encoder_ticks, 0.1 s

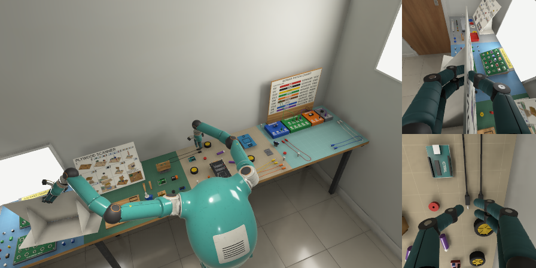R joints 105 35 -57 54 76 -97 38, 656 -103 883, 4 1 -100, 100 3 4, 18, tips 0 -18 145, 12 17 147, -12 17 147. L joints 80 135 -53 72 -103 73 -40, 287 850 1216, 15 77 -62, 98 -18 2, 0, tips 0 5 145, 12 -10 145, -12 -7 145. Torso joints 397. Base. Camera -780 256 2305, 73 -20 -66, -33 -94 -8
3246,2441,1399,2667,2911,947,2485,18,0,-18,145,12,17,147,-12,17,147,2962,3579,1440,2866,879,2880,1598,0,0,5,145,12,-10,145,-12,-7,145,397,0,0,2048

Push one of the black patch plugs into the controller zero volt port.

3225,2436,1395,2666,2902,962,2477,18,0,-18,145,12,16,146,-12,17,147,2962,3580,1442,2866,879,2881,1597,0,0,-21,128,12,11,133,-12,21,128,397,0,0,2048
